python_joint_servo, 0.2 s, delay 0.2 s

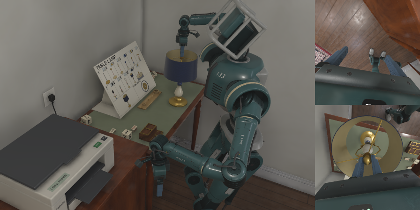R joints 57 136 -66 113 111 -80 169, 152 -577 1081, 0 -1 -100, 16 99 -1, 22. L joints 43 58 -53 107 66 -92 41, 418 302 879, 0 1 -100, 0 -100 -1, 110. Torso joints 434. Base. Camera 586 1262 1885, -13 -83 -54, -99 13 4
right.servo_j([0.988, 2.370, -1.157, 1.967, 1.937, -1.403, 2.953])
right.gripper.move(0.022)
left.servo_j([0.750, 1.012, -0.929, 1.869, 1.158, -1.605, 0.715])
left.gripper.move(0.110)
torso.move(0.434)
base.move(0.000, 0.000, 0.000)

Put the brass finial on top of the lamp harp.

right.servo_j([0.989, 2.371, -1.168, 1.976, 1.929, -1.390, 2.962])
right.gripper.move(0.037)
left.servo_j([0.751, 1.012, -0.929, 1.870, 1.159, -1.606, 0.715])
